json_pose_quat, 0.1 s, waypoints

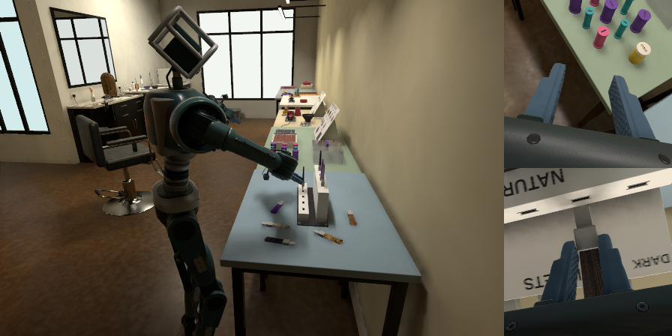R 509 -104 95, 72 -44 -53, 52 85 0, 21. L 413 462 268, 74 27 -62, 34 -94 0, 44. Base. Camera -149 -1133 619, 36 86 -36, 92 -39 -2
{"right": {"position": [0.509, -0.104, 0.095], "rotation": [0.467, 0.237, 0.842, -0.131], "gripper": 0.021}, "left": {"position": [0.413, 0.462, 0.268], "rotation": [0.076, -0.886, -0.153, -0.431], "gripper": 0.044}, "base": [0.000, 0.000, 0.000]}

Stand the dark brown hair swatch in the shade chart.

{"right": {"position": [0.508, -0.103, 0.094], "rotation": [0.466, 0.237, 0.843, -0.129], "gripper": 0.010}, "left": {"rotation": [0.081, -0.885, -0.155, -0.432]}}
